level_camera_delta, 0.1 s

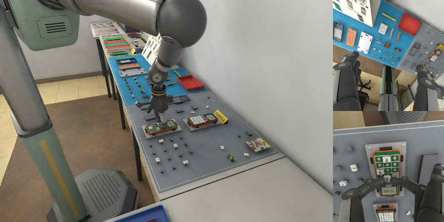R -27 521 671, 1 100 1, -36 0 93, 10, tips 0 -17 129, 23 99 133, 0 11 131, -23 95 135. L -58 127 1157, 0 100 0, 65 0 -76, 126, tips 0 76 145, 23 -74 147, 0 -74 147, -23 -74 147. Base. Camera 557, 0 56 83, 100 0 0

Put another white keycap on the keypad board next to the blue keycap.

R500503501500500500496t500502499i500500500m500498499r500500500 L500500501500500500500 B500500500
